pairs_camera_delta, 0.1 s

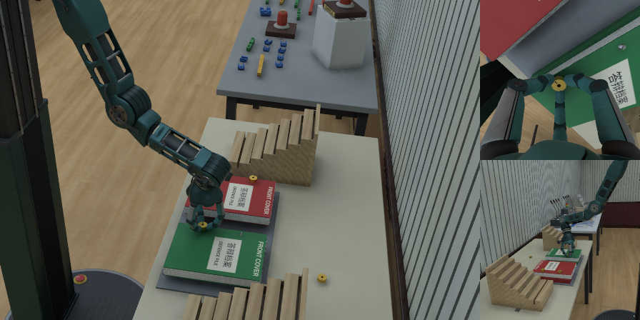R -101 177 1633, -7 83 56, 33 55 -77, 19, tips 0 -19 152, 15 8 152, -15 9 152. Base. Camera 1900, 6 -82 -57

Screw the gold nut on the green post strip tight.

position x=+0 y=-1 z=+1 rotation rx=-1.5 ry=+26.0 rz=+17.3 grip=-15 thumb thumb_x=+0 thumb_y=+6 thumb_z=-3 index index_x=-6 index_y=-4 index_z=-3 middle middle_x=+5 middle_y=-5 middle_z=-3 | base forward=+0 left=+0 turn_left=+0.0
